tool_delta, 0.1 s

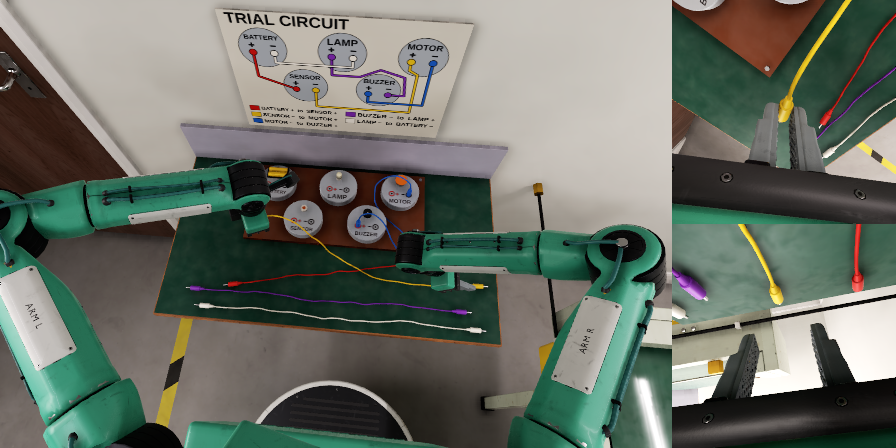R 313 975 315, 74 67 -4, 7 -3 100, 46. L -193 861 410, -15 98 13, 33 18 -93, 11. Camera 1047, 0 91 42, 100 1 0

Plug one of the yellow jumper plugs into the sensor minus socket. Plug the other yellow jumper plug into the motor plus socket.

R509496511499497497500 L500500500500500500489
